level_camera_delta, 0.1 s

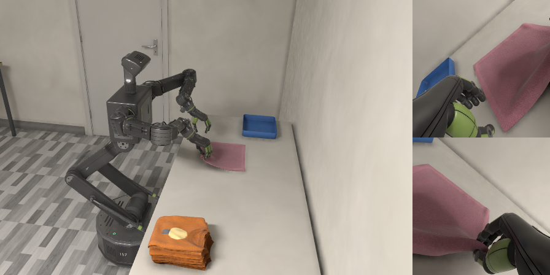R 32 987 1645, 16 99 -2, 98 -16 -13, 3, tips 15 40 123, 21 59 125, 4 59 125, -12 54 122, -27 56 110. L 8 962 1886, 7 100 -2, -99 7 14, 43, tips 15 -18 124, 21 -76 125, 4 -76 125, -12 -76 122, -28 -78 109. Base. Camera 1827, 2 47 88, 100 -4 0

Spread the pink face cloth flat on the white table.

R495499500499500494497t501512495i499492497m501495498r500500500l500500500 L500500500500500500499t500500500i500501500m500500500r500499500l500500500
